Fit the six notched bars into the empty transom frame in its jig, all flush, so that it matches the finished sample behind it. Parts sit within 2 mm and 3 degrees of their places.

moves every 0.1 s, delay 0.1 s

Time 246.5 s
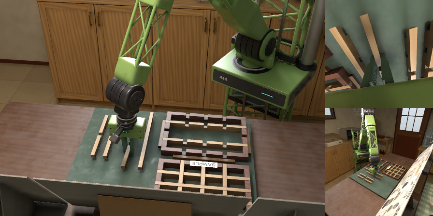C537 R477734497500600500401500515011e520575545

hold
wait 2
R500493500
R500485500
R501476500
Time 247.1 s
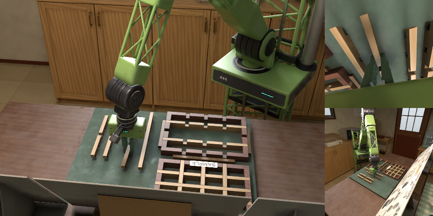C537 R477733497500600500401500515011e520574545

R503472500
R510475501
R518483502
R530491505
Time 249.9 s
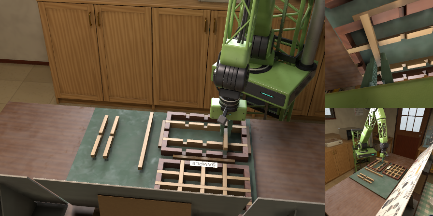C537 R557727510500600500401500511011e569554545

R500510500500500500500
R500510500
R500509500
R500508500
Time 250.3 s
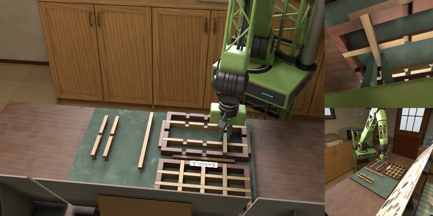C537 R557732510500600500401500510011e567558540

R500507500
R500505500
hold
hold
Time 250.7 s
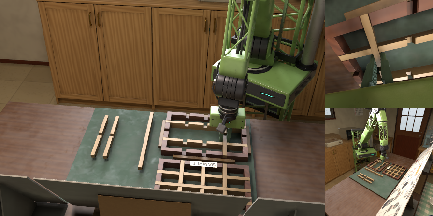C537 R557734510500600500401500510011e567559538

R500501500500500500513
hold
R500501500
hold
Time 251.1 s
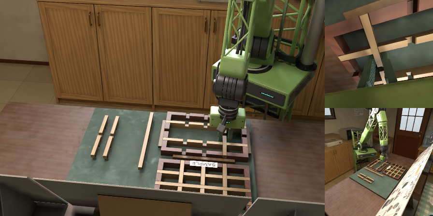C537 R557735510500600500401500510024e566560538

R500499500
R500493500
R500487500
R498480500
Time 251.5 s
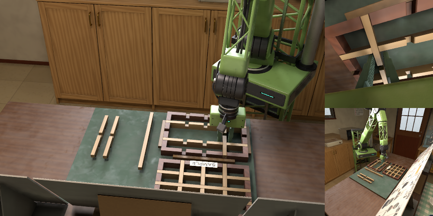C537 R557733510500600500401500510024e567559539

R494476500500500500503
R485475500500500500503
R474480499
R462487499
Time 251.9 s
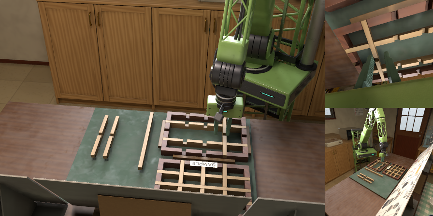C537 R552723510500600500401500510027e568552548

R453492499
R450497499
R449500499
R449501499
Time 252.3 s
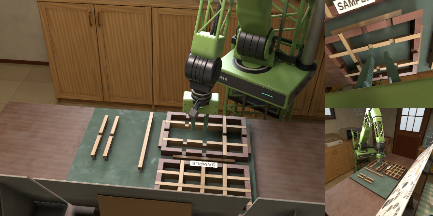C537 R532720510500600500401500510027e558552554

R449500500
R449500500
R449500499
R449501498
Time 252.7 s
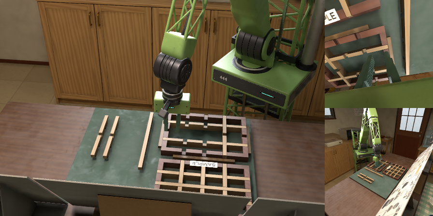C537 R509720509500600500401500510027e545556555

R450500499
R449500500
R449500499
R449500499
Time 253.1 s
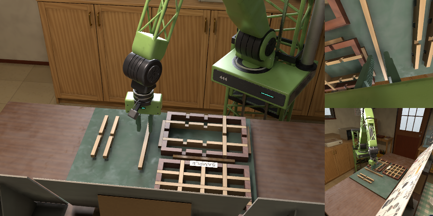C537 R487720509500600501401500510027e532560557

R451501499
R457504500
R465507500
R475511499
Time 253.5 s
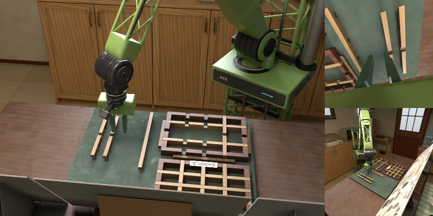C537 R467721509500600501401500510027e520566558

R484512499
R492511499
R497507500
R499503500
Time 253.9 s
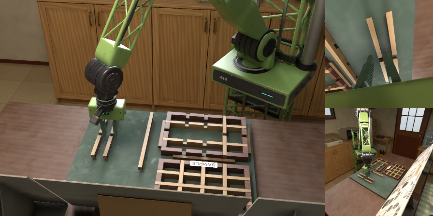C537 R460726508500600501401500510027e514571556

R500501500
hold
hold
R500507500
R500514500
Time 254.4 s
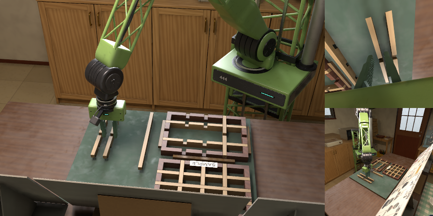C537 R460726508500600500401500510027e513572556

R500517500
R500515500
R500511500499500500500
R500507500
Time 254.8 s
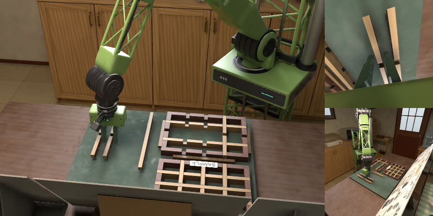C537 R460732508500600500401500510027e511575553

R500503501
hold
hold
R500500500500500500473
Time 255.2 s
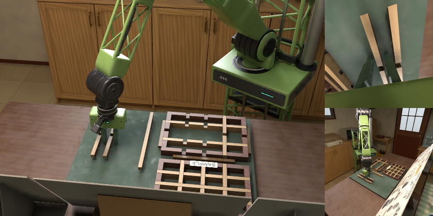C537 R460734508500600500401500510027e510576553

hold
hold
hold
hold
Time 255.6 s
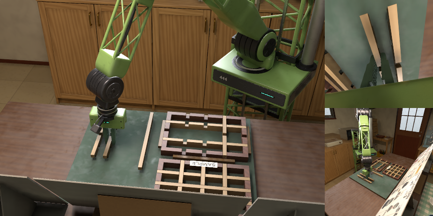C537 R460734508500600500401500510011e510576553

hold
hold
hold
R500493500
R500485500
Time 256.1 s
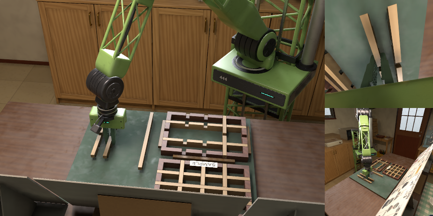C537 R460734508500600500401500510011e510576553

R501476500
R503472500
R510475500
R518483501
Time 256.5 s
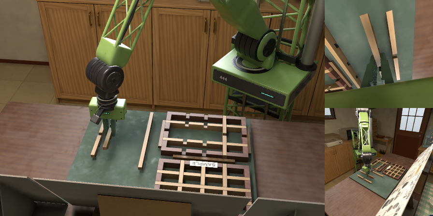C537 R461724508500600500401500510011e514571556

R530491501
R541495502
R547498502
R549499502
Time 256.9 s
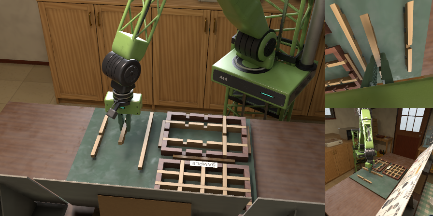C537 R476720509500600500401500510011e523564558

R550500502
R550500502
R549500502
R550500502
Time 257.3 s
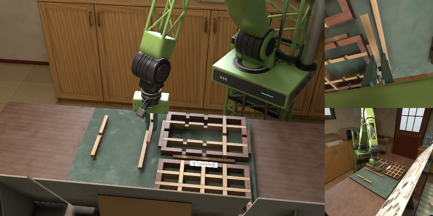C537 R498720510499600500401500510011e535559557

R550500502
R550499501
R550499502
R548501502
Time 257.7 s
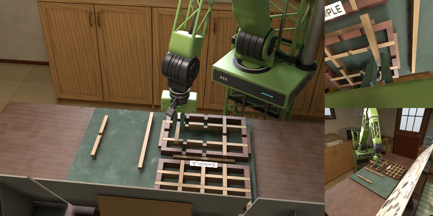C537 R520720511499600500401500510011e548554556

R542504502
R534507502
R524510501
R516511501
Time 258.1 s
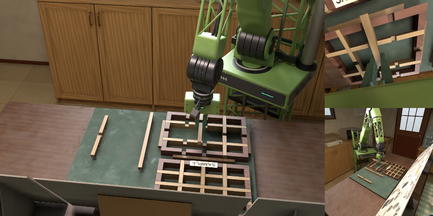C537 R537722512500600500401500510011e558552553

R508511500
R503508500
R501504500
hold
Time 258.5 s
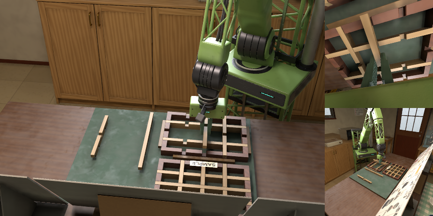C537 R540726512500600500401500510011e558555549

hold
hold
R500505499
R500510499
R500512500
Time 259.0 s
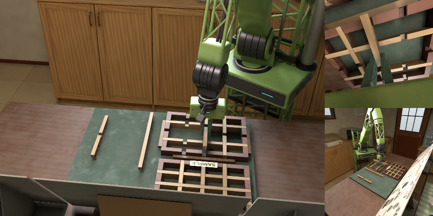C537 R540727512500600500401500510011e558555548

R500510500
R500509500
R500509500
R500508500
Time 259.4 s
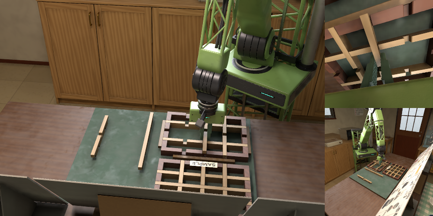C537 R540732512500600500401500510011e556558544

R500507500
R500504500
hold
hold
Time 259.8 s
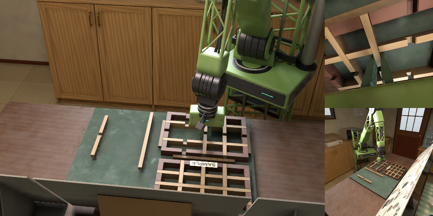C537 R540735512500600500401500510011e555560541

R500501500500500500513
hold
hold
hold
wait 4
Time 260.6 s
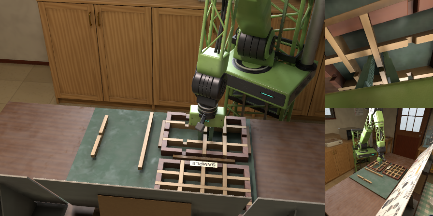C537 R540735512500600500401500510024e555561541

R500497500
R500491500
R499483500
R497477500
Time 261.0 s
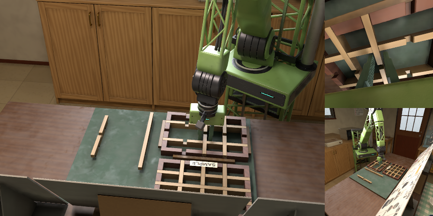C537 R540732512500600500401500510024e555559543

R489475500500500500503
R479477499
R466483499
R455489499
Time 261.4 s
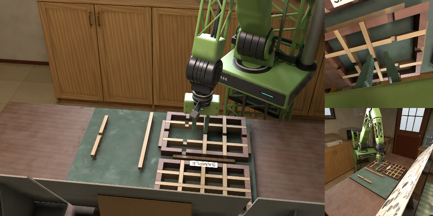C537 R534722511500600499401500510027e557553552

R448495499
R446499499
R446500499
R446501499
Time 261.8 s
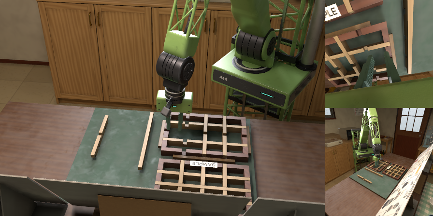C537 R511720511500600500401501510027e545555556

R446501499
R446500499
R446500499
R446501498
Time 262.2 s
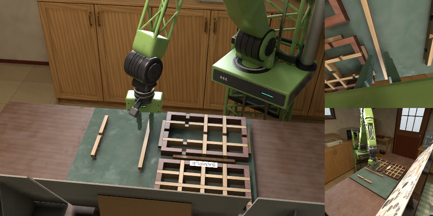C537 R487720510501600500401501510027e532560558

R447500499
R447500499
R451502499
R458506499
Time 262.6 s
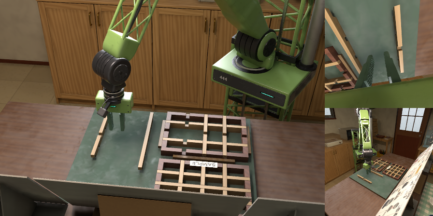C537 R464720510501600500401501510027e519566559

R469509499
R479512499
R488511499
R494509500
